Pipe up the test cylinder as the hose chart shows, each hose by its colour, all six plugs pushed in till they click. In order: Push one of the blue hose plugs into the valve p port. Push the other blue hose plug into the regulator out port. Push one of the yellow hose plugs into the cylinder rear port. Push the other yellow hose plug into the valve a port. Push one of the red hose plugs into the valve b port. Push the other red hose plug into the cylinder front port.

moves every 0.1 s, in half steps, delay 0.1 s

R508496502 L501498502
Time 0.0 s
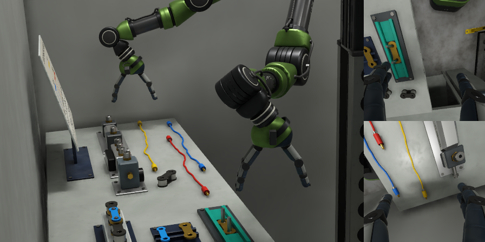C516 R453629787500600500400500504126t500425646i512574647m488574647e516542797 L550629568500600500600500497126t500575645i512426647m488426647e572579646

hold
hold
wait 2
R505498503
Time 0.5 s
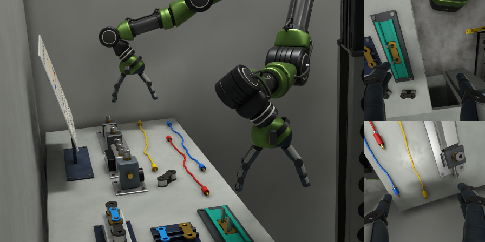C516 R453629787500600500400500504126t500425646i512574647m488574647e516543797 L550629568500600500600500497126t500575645i512426647m488426647e572579646

hold
hold
hold
hold
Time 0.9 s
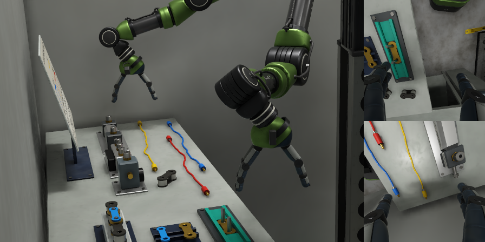C516 R453629787500600500400500504126t500425646i512574647m488574647e516542797 L550629568500600500600500496126t500575645i512426647m488426647e572579646

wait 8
R506498502500498500500t500501500i500499500m500499500 L503496503500502500500t500499500i500501500m500501500
R506502502498488501500t500509500i500491500m500491500e505506497 L503494503501510502500t500491500i500509500m500509500
R503506503497476505500t500512500i500488500m500488500e507516496 L503490503503522505500t500488500i500512500m500512500
R503512503494460507500t500511499i500489499m500489499 L503486503506536508500t500489500i500511500m500511500
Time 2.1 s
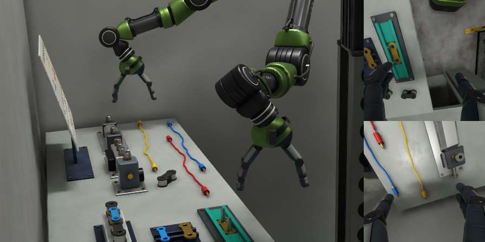C516 R453629787500600500400500500120t500431646i512568647m488568647e516541797 L550629568500600501600500494120t500570646i512432647m488432647e572579646

R501514504494448509500t500510499i500490499m500490499 L502482507508546510500t500489500i500511500m500511500
R501516504494438509500t500511500i500489500m500489500 L498482514510554511500t500489500i500511500m500511500
R501514502494434507500t500512500i500488500m500488500 L496480522510556511500t500489500i500511500m500511500
R505510503497434505500t500512500i500488499m500488499 L491480533510558509500t500489500i500511500m500511500
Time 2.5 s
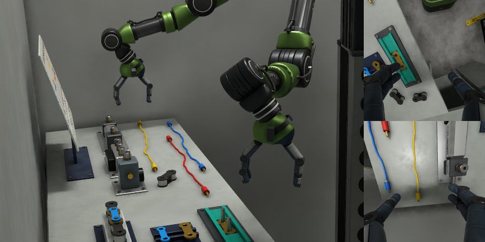C516 R452632787496600495404495471092t500445645i512554647m488554647e518546796 L549626569495600506595507468092t500555646i512446647m488446647e574580648

R506506502497434505500t500512495i500488494m500488494 L488482544508560508500t500489497i500511496m500511496
R510504503497432503500t500512490i500487489m500487489 L483482558506560508500t500489492i500511491m500511491
R512500503498432501500t500513485i500487486m500487486 L480482569506560508500t500488486i500513485m500513485
R515494504498432499500t500511489i500489490m500489490 L474482582507560506500t500488487i500511488m500511488
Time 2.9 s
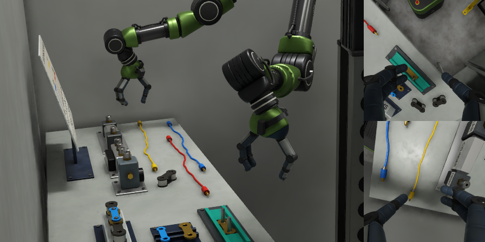C516 R452633787496600491422492438058t500461639i512536638m488536638e523554795 L547624577494599513578513439062t500541641i512461641m488461641e576585654

R517490505500432500500t500511494i500490495m500490495 L471482594507560506500t500489492i500511493m500511493
R522486504500432500500i500495499m500495499 L466484605505560505500t500489496i500510497m500510497
R526482505500432500500t500507497i500495498m500495498 L464484615505558505500t500498498i500501499m500501499
R531476506501432498500t500504499i500496499m500496499 L462482622503558503500t500490495i500508497m500508497
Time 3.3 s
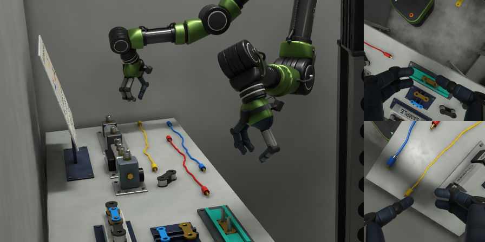C516 R455632787500599490452491413035t500473630i512526631m488526631e530563794 L541621592496598518553517417035t500527630i512475631m488475631e578590664

R537472508502432499500t500507497i500495498m500495498 L458482630503558503500t500496498i500503499m500503499
R543470509502434499500t500513493i500490496m500490496 L457484633501558502500t500489496i500508498m500508498
R547468510502434499500t500502500i500498500m500498500 L456484635501558502500t500501502i500500501m500500501
R549466511501436498500t500495503i500502502m500502502 L456486635501556502500t500497500i500503500m500503500
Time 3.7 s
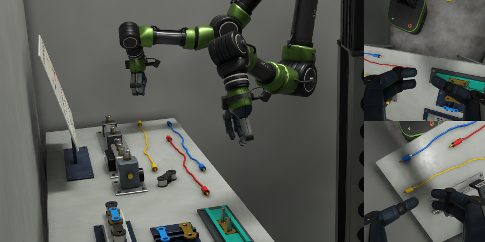C516 R460628788505600491488492401017t500484625i512518628m488518628e539573794 L534619613501598519523518404021t500519626i512480629m488480629e582594677

R551464511501436498500 L456486635501556502500t500505503i500498502m500498502
R555464512501434498500t500496502 L456486635499556504500t500503502i500498501m500498501
R557466513502434499500 L456486635497558503500
R558468515502432499500 L459488632497558503500
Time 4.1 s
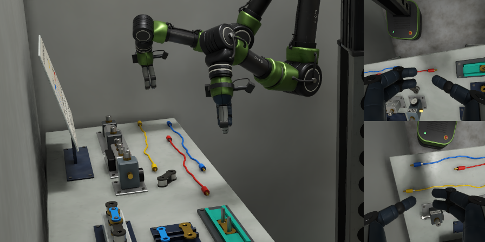C516 R468622790508599494524492403027t500477629i512521631m488521631e549581795 L527616635506598517491518402026t500522629i512479630m488479630e586597688

R556472515502432499500 L460490628497558503500
R552476516500432500500 L462492620495558503500
R548478515502432501500 L465494611493560502500
R542482513502432501500 L468496599493560504500
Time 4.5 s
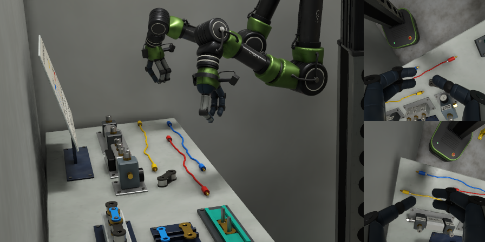C516 R477618792510599498559493420027t500477629i512522631m488522631e560588797 L520615655510599511459514410027t500523629i512478631m488478631e592597694

R536486512504432501500 L471498587493558504500
R530492510504432501500 L476500574492558506500
R525496509505434503500 L481502563490558506500
R519500507505434503500 L487504550488558505500
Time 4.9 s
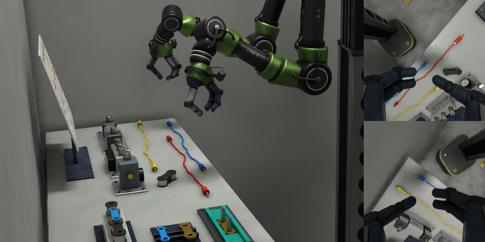C516 R483615794509599504585494448027t500477629i512522631m488522631e570592799 L515615669510599502431509428027t500523629i512478631m488478631e596598696

R514504504505436505500 L492504539488556507500
R508506502505444505500 L495506528490548508500
R504506501505454505500 L497510518492538506500
R502504501503470505500
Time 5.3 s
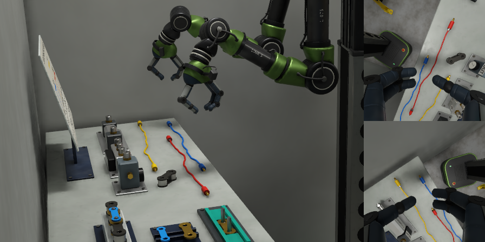C516 R484616795504599510598498480027t500477629i512522631m488522631e577594802 L513616675506600493412502452027t500523629i512478631m488478631e602597697

L499504504498512501500
hold
hold
hold
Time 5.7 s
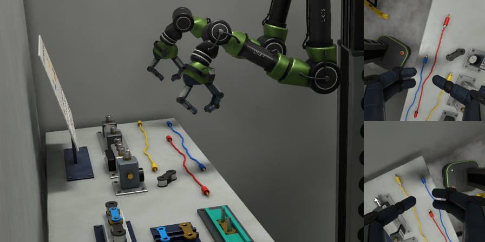C516 R484617795501599511600500490027t500477629i512522631m488522631e579595802 L513617676505599491409501459027t500523629i512478631m488478631e604597697

R502498501
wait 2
R504498501 L506498500
hold
R504498501
hold
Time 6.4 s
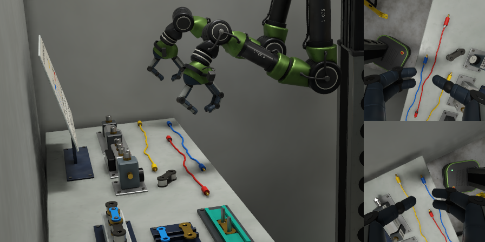C516 R484617795501599511599500490027t500477629i512522631m488522631e579595802 L513617675505599491409501459027t500523629i512478631m488478631e604597697

hold
hold
R502504501e496508499 L502506501e498510499
R502518501e496520499 L502518501e498522499
R502534501e496536499 L502534501e498538499
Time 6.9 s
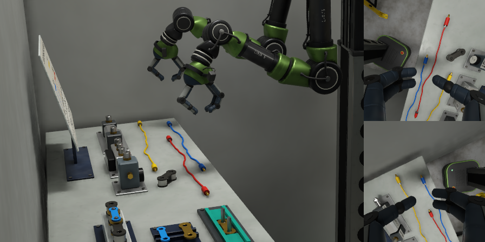C516 R484617795501599511599500490027t500477629i512522631m488522631e579595802 L513617675505599491409501459027t500523629i512478631m488478631e604598697

R502550501e500548500 L502548501e500548500
R502562501e502554501 L502562501e504554501
R502564501e502556501 L502566501e504554501
R502560501e500556500 L502562501e502554501
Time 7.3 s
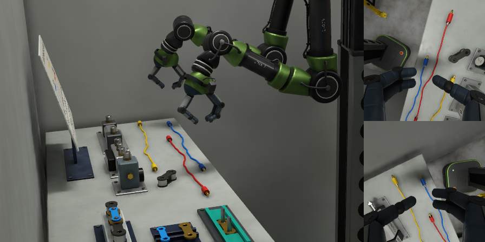C516 R484626795502599511599500490027t500477629i512522631m488522631e579602802 L513626675505599491409501459027t500523629i512478631m488478631e605604697

R502556501e500554500 L502556501e500554500
R502554501e500554500 L502554501e500554500
R502554501e498554499 L502552501e500554500
R502552501e498554499 L502552501e498554499
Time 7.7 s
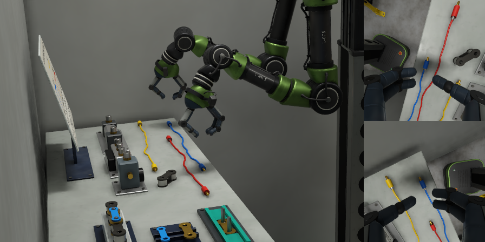C516 R484635795502599511599500490027t500477629i512522631m488522631e580611802 L513635675505599491409501459027t500523629i512478631m488478631e605613697

R502550501e498554499 L502550501e498554499
R502550501e498554499 L502550501e498554499
R502552501e498554499 L502552501e500554500
R502552501e498554499 L502552501e498554499
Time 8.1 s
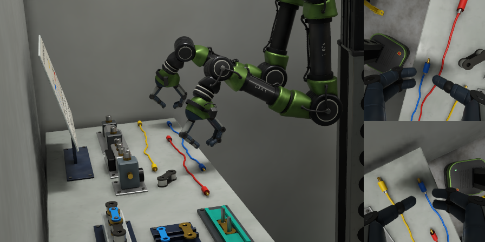C516 R484644795501599511599500490027t500477629i512522631m488522631e580620802 L513644675505599491409501459027t500523629i512478631m488478631e605622697

R502546501e496554499 L502546501e496554499
R502534501e492548498 L502534501e492550498
R502518501
hold
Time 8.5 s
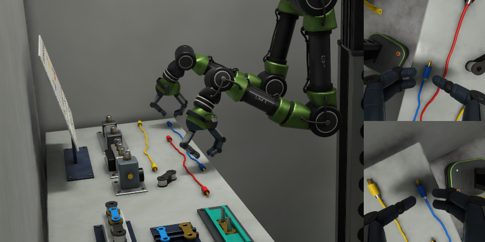C516 R484651795501599511599500490027t500477629i512522631m488522631e579628802 L513651675505599491409501459027t500523629i512478631m488478631e605631697

hold
hold
R502510501 L499510504
R499520502498502499500 L495520505499500502500
R497528503 L490528506
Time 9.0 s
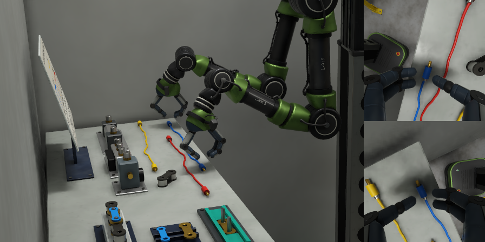C516 R484652795501599511599500490027t500477629i512522631m488522631e579630802 L513652675505599491409501459027t500523629i512478631m488478631e604633697

R495534503498504501500 L490534506499498502500
R498534501 L493534504
R499532502 L498534501
R502526501 L502526501
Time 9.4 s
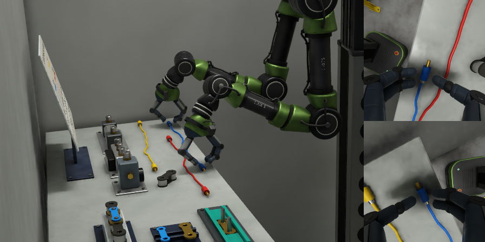C516 R484657795502599510599500488027t500477629i512522631m488522631e580631803 L511657676504599491409500458027t500523629i512478631m488478631e605633697

R502520501 L502520501
R502512501 L502512501
hold
R502504501
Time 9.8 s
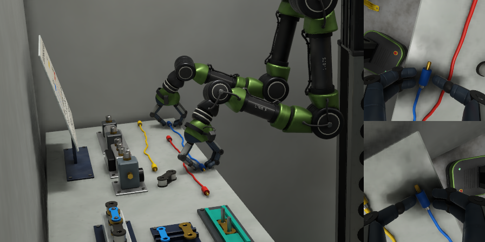C516 R483661795501600510599500488027t500477629i512522631m488522631e581631803 L511661676504599491409500458027t500522629i512478631m488478630e606633697

hold
Rt500500501m500501500 Lt500501501
hold
Rt500504501i500495500m500495500 Lt500496501i500505500m500504501
Rm500495500
Rt500505500i500495500 Lt500496500i500505500m500505500
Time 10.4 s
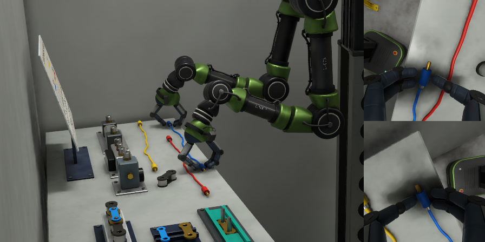C516 R483661795501600510599501488023t500479629i512519631m488520630e581631803 L511661676503599491409499458024t500521629i512480631m488480630e606633697

Rt500505500i500495500m500495500 Lt500495500i500505500m500505500
Ri500495500m500495500 Li500505500m500505500
Rt500499501i500495500m500501500 Lt500496501i500505500m500504501
Rt500502499i500498499m500498499 Lt500501501i500500499m500500501
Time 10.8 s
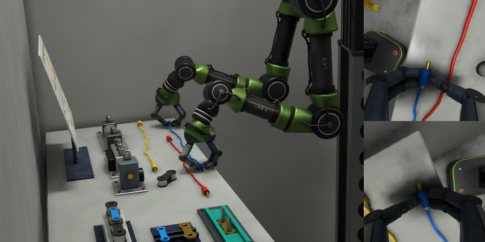C516 R483661795501600510599500488014t500484629i512513631m488516630e581631803 L511661676504599491409499458013t500516629i512486631m488485630e606633697

Rt500511494i500493496m500492496 Lt500493496i500505497m500505497
Rt500518488i500489492m500486493 Lt500486490i500510494m500511494
Rt500518487i500487492m500485492 Lt500481486i500514492m500515491
Ri500486492m500484492 Lt500483488
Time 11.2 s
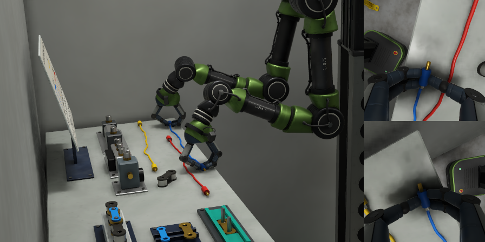C516 R483661795501600510599500488009t500487627i512512629m488515629e581631803 L511661676504599491409500458009t500513627i512488629m488486629e607633697

Rt500516490 Li500514492m500514493
hold
hold
R500482492499500502500t500512493i500488494m500487494 L500480494499496502500
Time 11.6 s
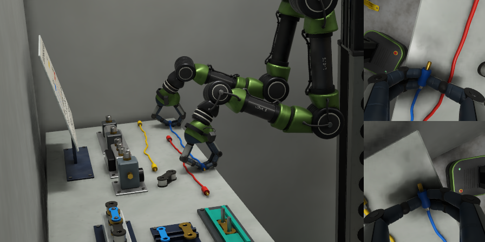C516 R484661795501600510599500488009t500487626i512512629m488515629e581631803 L511661676504599491409500458007t500512625i512487629m488487629e607633697

R496464482495500505500t500510495i500490495m500489495 L495460486503490503500
R492450467483500516500 L490444475513486512500t500488493i500512494m500512494
R487446453470502527500m500488495 L485438463524484521500t500490495i500510495m500510496
R482446433457504536500 L478434449534484530500
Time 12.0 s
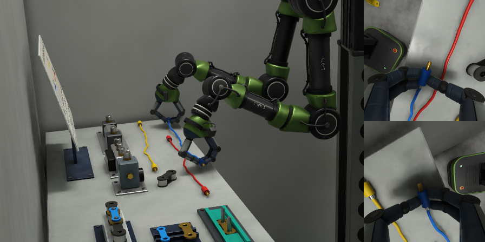C516 R482656792496600505599504488009t500487627i512512630m488515630e581631803 L510655674501600495412499453007t500512626i512487630m488487629e604633697

R476446417450508541500 L472430435536486534500m500510495
R471448399446510542500 L465426421537486539500
R466450386446512540500t500513493i500489494m500487493 L459426413539488539500
R464454377447514536500t500515491i500487493m500485492 L455428412539488539500
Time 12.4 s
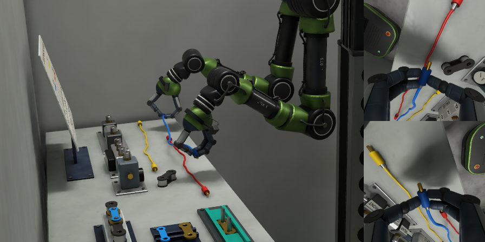C516 R477647777474594479596522480009t500487627i512512630m488515630e586632803 L504644664481597515417493445008t500512626i512487630m488487630e599633697

R463458372449514530500t500516489i500486492m500484490 L451432413538490537500
R462464370450514526500 L450438416536490534500
R462466370450516524500 L449442420536490534500t500488493i500511494m500511494
R462470368451516520500 L449446427537488532500t500486491i500513493m500513493
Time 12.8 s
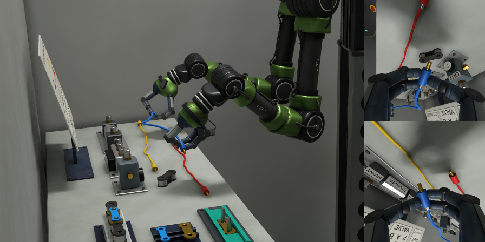C516 R470640756457579457589529465009t500487627i512512630m488514630e587632802 L495633650461586534422489438008t500512626i512487630m488487630e589632690

R463472366450516518500 L447450434537488532500t500485490i500514492m500514492
R463476366451516514500 L444454444539488531500t500484489i500515492m500515492
R463480366449516512500 L442460454540486529500
R465482365450516510500 L439466463542486528500
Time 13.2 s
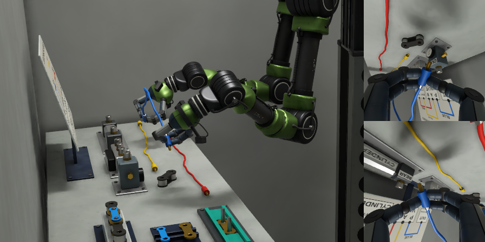C516 R463636733445561443582526449009t500487627i512512630m488514630e582631797 L486625640445568548428490431007t500511626i512487630m488487630e582630681

R465482365448514507500 L438472475542484528500
R468484363447514505500 L436478491545482526500
R470486364444512502500 L436486506549480525500
R472486362442512499500 L433496526552478524500
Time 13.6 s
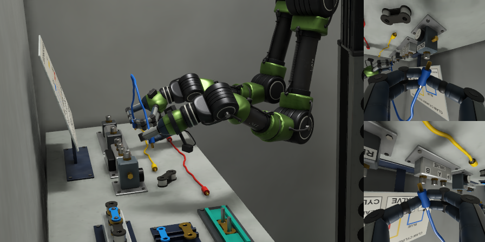C516 R457633710438540433576512436009t500487627i512512630m488514630e575627788 L475620636431546556436498423007t500511626i512487630m488487630e579629676

R476488363441510497500 L435504543554476522500
R481488367443506497500 L437514560553476518500
R486490379447504496500t500515491m500484490 L443518568550476515500
R487494410460502496500 L453520554537482510500t500486491m500514492
